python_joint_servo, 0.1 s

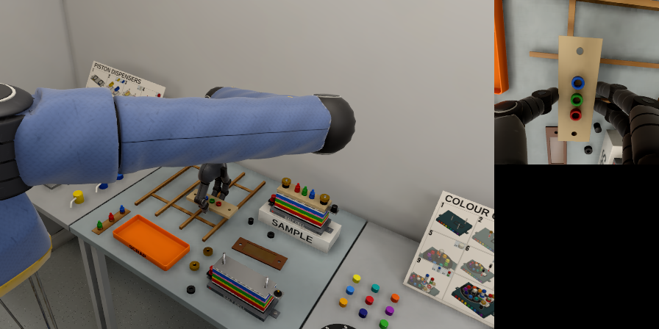R joints 82 34 -105 102 -71 -11 155, 718 -140 83, 2 1 -100, 100 4 2, 50, tips 0 -37 176, 15 36 178, -15 36 178. Torso joints 899. Base. Camera -131 -750 948, 72 41 -56, 54 -84 7
arm.servo_j([1.436, 0.586, -1.837, 1.774, -1.242, -0.199, 2.704])
arm.gripper.move(0.050)
arm.move_thumb(0.000, -0.037, 0.176)
arm.move_index(0.015, 0.036, 0.178)
arm.move_middle(-0.015, 0.036, 0.178)
torso.move(0.899)
base.move(0.000, 0.000, 0.000)

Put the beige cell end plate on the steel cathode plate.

arm.servo_j([1.488, 0.648, -1.862, 1.857, -1.241, -0.175, 2.474])
arm.gripper.move(0.035)
arm.move_thumb(0.000, -0.016, 0.170)
arm.move_index(0.015, 0.020, 0.174)
arm.move_middle(-0.015, 0.021, 0.174)
